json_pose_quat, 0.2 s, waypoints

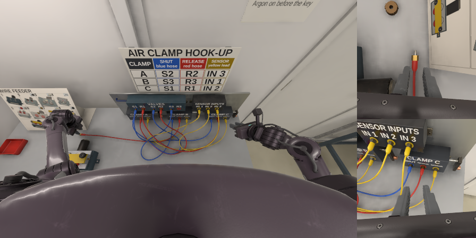R 400 -296 222, 63 19 -75, 28 -96 -1, 22. L 440 648 66, 4 30 -95, 99 -12 0, 22. Base. Head 0 60. Camera 120 -4 778, 50 0 -87, 0 -100 0
{"right": {"position": [0.400, -0.296, 0.222], "rotation": [0.054, -0.927, -0.133, -0.346], "gripper": 0.022}, "left": {"position": [0.440, 0.648, 0.066], "rotation": [0.103, -0.739, -0.655, -0.115], "gripper": 0.022}, "base": [0.000, 0.000, 0.000], "head": [-0.003, 1.049]}

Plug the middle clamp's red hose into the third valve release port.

{"right": {"position": [0.400, -0.291, 0.223], "rotation": [0.053, -0.927, -0.133, -0.346]}, "left": {"position": [0.440, 0.651, 0.064], "rotation": [0.102, -0.740, -0.655, -0.115]}, "base": [0.000, 0.001, 0.001], "head": [-0.004, 1.046]}
